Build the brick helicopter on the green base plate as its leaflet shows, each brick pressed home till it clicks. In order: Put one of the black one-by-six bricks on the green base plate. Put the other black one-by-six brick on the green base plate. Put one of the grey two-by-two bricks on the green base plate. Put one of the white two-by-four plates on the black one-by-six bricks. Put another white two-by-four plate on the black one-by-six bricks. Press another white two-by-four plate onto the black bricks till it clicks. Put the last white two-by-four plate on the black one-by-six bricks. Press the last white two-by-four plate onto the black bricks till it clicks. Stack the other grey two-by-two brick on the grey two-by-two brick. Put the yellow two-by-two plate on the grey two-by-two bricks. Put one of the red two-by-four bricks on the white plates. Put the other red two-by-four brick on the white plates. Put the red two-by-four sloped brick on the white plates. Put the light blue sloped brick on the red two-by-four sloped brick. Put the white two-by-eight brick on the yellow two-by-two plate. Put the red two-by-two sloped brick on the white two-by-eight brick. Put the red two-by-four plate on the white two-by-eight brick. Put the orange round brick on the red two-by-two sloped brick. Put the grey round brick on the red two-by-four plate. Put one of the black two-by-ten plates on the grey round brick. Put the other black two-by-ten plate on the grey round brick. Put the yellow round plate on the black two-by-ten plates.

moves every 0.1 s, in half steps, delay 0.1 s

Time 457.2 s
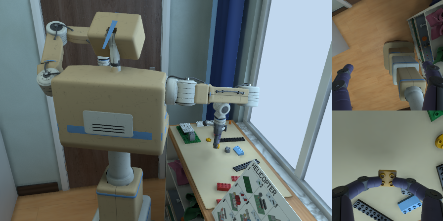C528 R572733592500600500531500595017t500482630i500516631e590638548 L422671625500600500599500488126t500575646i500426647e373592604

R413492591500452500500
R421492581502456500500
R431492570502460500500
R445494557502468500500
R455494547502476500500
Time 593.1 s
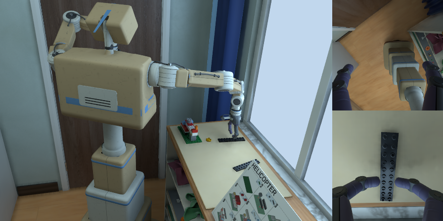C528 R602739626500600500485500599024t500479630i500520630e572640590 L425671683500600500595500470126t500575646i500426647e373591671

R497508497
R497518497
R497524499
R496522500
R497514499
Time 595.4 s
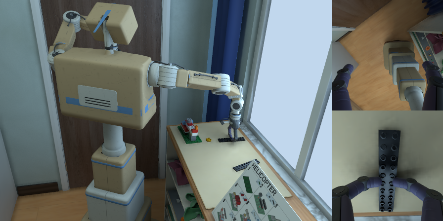C528 R603746626500600500485500599017t500482630i500516630e569645593 L425671683500600500595500470126t500575646i500426647e373591672

R495468498
R488442498502494499500
R475414502500484500500
R450410510500464500500e520440470
R418420521500440500500e513448479
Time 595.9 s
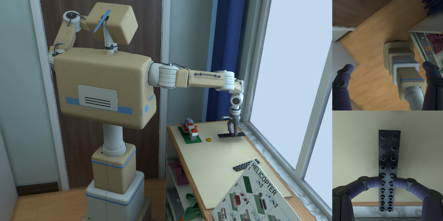C528 R601735626500600500480500598017t500483630i500516631e573637587 L425671683500600500595500470126t500575646i500426647e373591671

R393438525498422501500e503460492
R384452529498414501500
R380460530498410501500
R379460531498410501500
R380460530499412503500
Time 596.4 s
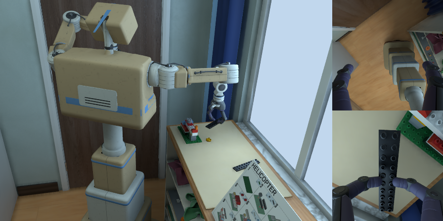C528 R572719634501600501418501557017t500483630i500516631e575626586 L424671683500600500595500470126t500575646i500426647e373591672

R382460530499412503500e478466561 Le503502501
R390468527498416501500e472462568
R402478524498426501500
R421498518498442501500
R450522510499464503500
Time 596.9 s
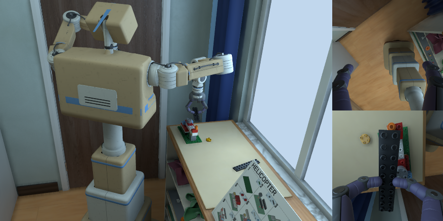C528 R546712641501600501400501493017t500483630i500516631e570620598 L424671683500600500595500470126t500575646i500426647e373591672

R474530504499482503500
R491526499500494500500
R497518497
R497510499
R497504499
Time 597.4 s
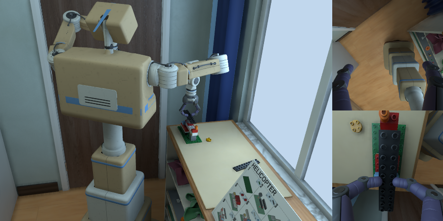C528 R540718642500600500403500475017t500483630i500516631e567623604 L425671683500600500595500470126t500575646i500426647e373591672

R497502499
hold
hold
hold
R499498498501500497500
R500498500502500495500
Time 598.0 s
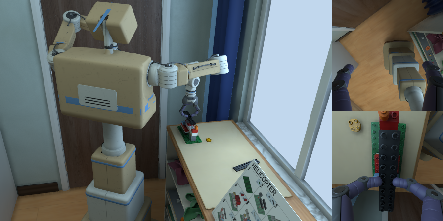C528 R539720642500600500403500475017t500483630i500516631e566624604 L424671683500600500595500470126t500575646i500426647e373591672

R499500498
hold
R497500499
R497500499
R497502499
